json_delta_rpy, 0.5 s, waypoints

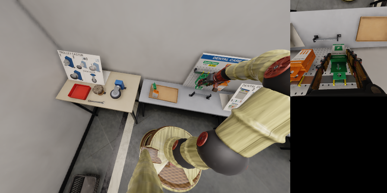R 573 -184 253, 34 0 -94, -2 100 -1, 55. Base. Camera 36 202 944, 42 9 -90, 21 -98 0

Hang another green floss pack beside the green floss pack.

{"arm": {"position": {"x": 28.4, "y": 0.9, "z": -4.0}, "rotation": {"roll": 0.0, "pitch": -0.2, "yaw": 0.0}, "grip": 0.41}, "base": {"forward": -0.1, "left": 0.1, "turn_left": 0.0}}
